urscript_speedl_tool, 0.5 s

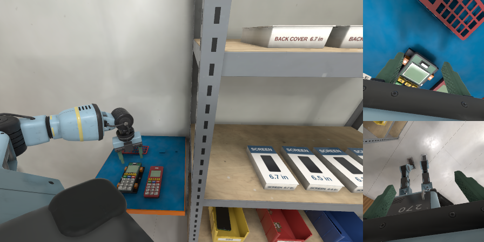R 224 191 -36, 0 100 -1, 78 0 -63, 110. L -227 493 482, 1 100 0, 92 -1 39, 71. Base. Head 39 32. Camera 548, 0 52 85, 100 0 0

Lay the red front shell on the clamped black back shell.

speedl(in_tool([0.000, 0.000, 0.000, 0.00, 0.00, 0.00]), a=5) # right
rq_move(0) # right
speedl(in_tool([0.165, 0.035, 0.011, 0.00, 0.02, -1.80]), a=5) # left
rq_move(90) # left
set_base([0.000, 0.000, 0.000])
set_head([0.00, 0.00])
